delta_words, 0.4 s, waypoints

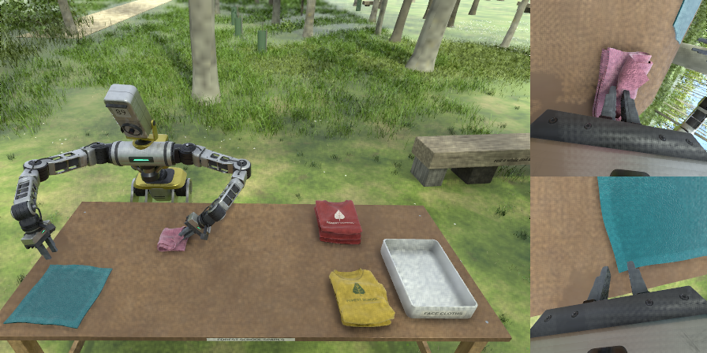R -827 981 926, 17 98 -5, -4 -4 -100, 31. L -345 1026 1084, -77 64 -1, -64 -77 -1, 10. Base. Camera 1803, 1 54 84, 100 -2 0

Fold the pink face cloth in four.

R right 0 L right 8 up 3 tipright 1 open 16 B500500500
